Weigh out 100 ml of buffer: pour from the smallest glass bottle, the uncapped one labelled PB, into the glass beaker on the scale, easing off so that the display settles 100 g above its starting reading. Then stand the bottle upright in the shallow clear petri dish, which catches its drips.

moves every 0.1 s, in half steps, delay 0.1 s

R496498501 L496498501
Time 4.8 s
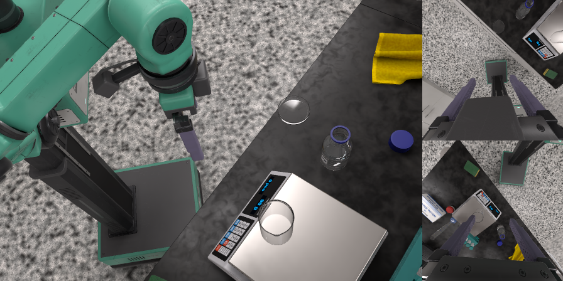C562 R474637322500600500487500599080e409601295 L466637406500600500512500401080e414595453

R503504495499496498500
R511514484497490492500
R525530468496482487500
R537540458494474483500
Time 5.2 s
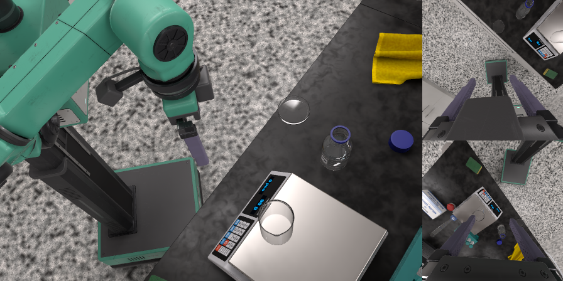C562 R477641319505600499480502598080e408604292 L466637406500600500512500401080e414595453

R547552452492464477500
R557560449490456472500 L498500501
R561560454492450469500
R560558465494448468500
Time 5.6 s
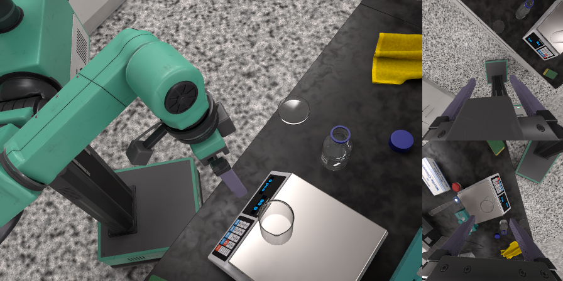C562 R489653308524597498453513587080e408617283 L466637405500600500512500401080e414595453

R556556479496446468500
R554552492496446468500
R552550504496446468500
R549546513497446467500
